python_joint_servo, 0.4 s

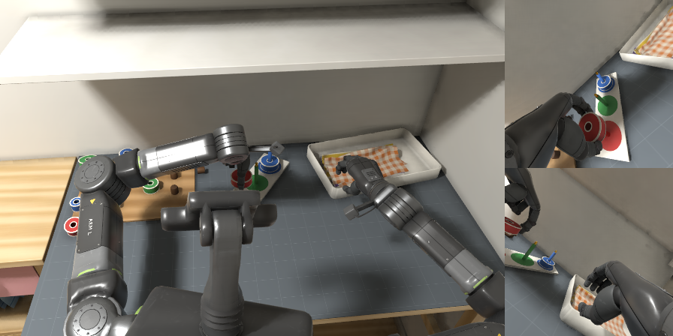R joints 100 67 -71 116 -125 33 -142, 626 -198 106, 54 30 -79, 69 38 61, 30, tips 15 24 124, 21 69 125, 4 69 125, -13 70 122, -28 72 109. L joints 118 25 -75 100 64 -101 77, 588 69 103, 0 0 -100, -99 -15 0, 50, tips 15 -13 125, 24 -78 126, 6 -79 126, -10 -42 56, -22 -42 51. Torso joints 98. Base. Camera -198 -105 855, 73 14 -67, 19 -98 1
right.servo_j([1.739, 1.167, -1.241, 2.024, -2.188, 0.578, -2.478])
right.gripper.move(0.030)
right.move_thumb(0.015, 0.024, 0.124)
right.move_index(0.021, 0.069, 0.125)
right.move_middle(0.004, 0.069, 0.125)
right.move_ring(-0.013, 0.070, 0.122)
right.move_little(-0.028, 0.072, 0.109)
left.servo_j([2.053, 0.444, -1.315, 1.742, 1.125, -1.757, 1.336])
left.gripper.move(0.050)
left.move_thumb(0.015, -0.013, 0.125)
left.move_index(0.024, -0.078, 0.126)
left.move_middle(0.006, -0.079, 0.126)
left.move_ring(-0.010, -0.042, 0.056)
left.move_little(-0.022, -0.042, 0.051)
torso.move(0.098)
base.move(0.000, 0.000, 0.000)

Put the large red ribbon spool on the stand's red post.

right.move_index(0.021, 0.070, 0.125)
right.move_middle(0.004, 0.070, 0.125)
left.servo_j([2.032, 0.452, -1.323, 1.761, 1.107, -1.747, 1.348])
left.gripper.move(0.035)
left.move_thumb(0.016, -0.032, 0.122)
left.move_index(0.023, -0.069, 0.124)
left.move_middle(0.006, -0.069, 0.124)
left.move_ring(-0.011, -0.042, 0.057)
left.move_little(-0.021, -0.041, 0.052)
